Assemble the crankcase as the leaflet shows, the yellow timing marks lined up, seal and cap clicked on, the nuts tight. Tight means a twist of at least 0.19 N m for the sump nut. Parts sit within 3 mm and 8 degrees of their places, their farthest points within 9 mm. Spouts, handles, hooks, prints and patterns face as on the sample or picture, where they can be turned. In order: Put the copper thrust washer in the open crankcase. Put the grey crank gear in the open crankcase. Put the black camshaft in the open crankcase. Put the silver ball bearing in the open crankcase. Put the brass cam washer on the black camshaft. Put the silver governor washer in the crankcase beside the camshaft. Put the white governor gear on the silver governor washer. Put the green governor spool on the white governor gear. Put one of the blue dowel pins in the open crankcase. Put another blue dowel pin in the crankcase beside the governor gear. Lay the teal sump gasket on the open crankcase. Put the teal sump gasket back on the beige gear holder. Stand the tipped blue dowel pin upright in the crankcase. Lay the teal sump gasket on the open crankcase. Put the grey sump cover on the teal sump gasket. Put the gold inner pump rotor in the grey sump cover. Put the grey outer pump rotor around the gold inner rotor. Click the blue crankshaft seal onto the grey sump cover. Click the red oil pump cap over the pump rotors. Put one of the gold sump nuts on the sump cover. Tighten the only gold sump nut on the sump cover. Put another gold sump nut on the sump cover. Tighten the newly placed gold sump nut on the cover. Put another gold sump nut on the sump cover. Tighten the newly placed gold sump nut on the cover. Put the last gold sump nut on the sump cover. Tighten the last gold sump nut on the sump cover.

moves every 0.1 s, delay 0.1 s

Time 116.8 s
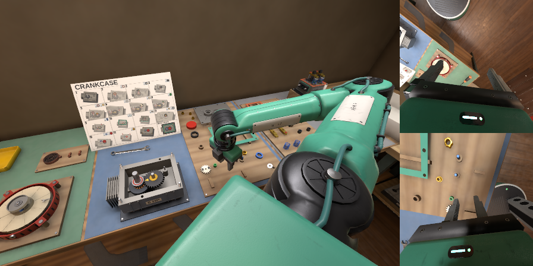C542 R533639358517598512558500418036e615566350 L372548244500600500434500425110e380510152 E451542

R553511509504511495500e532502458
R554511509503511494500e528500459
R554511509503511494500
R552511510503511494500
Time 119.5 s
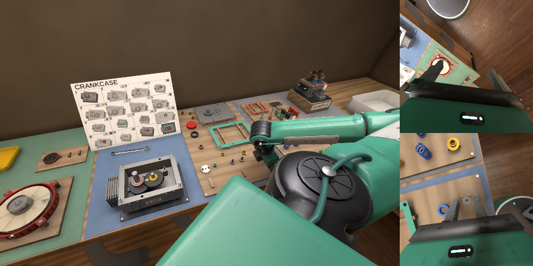C542 R576652366540591509521500402036e631564325 L372548244500600500434500425110e380510153 E451542

hold
hold
R501500499500500500464
hold
hold
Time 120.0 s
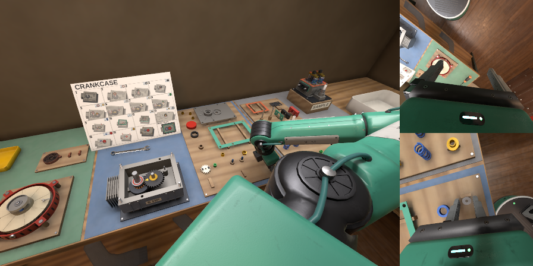C542 R576652366540591509521500402021e631564325 L372548244500600500434500425110e380510153 E451542

hold
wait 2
R500492497
R498482497
R493470498500496501500e505501490
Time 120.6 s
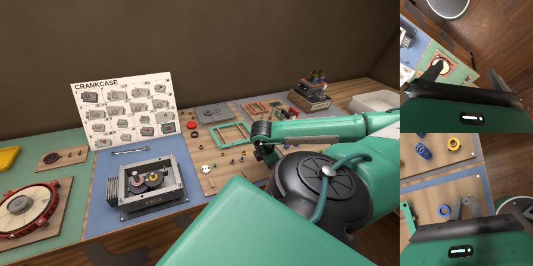C542 R576650366540591509521500402021e631564324 L372548244500600500434500425110e380510152 E451542

R486463498499491503500e505503489
R473464496498489505500e499505501
R460471495498488505500e492505519
R450481495498486505500
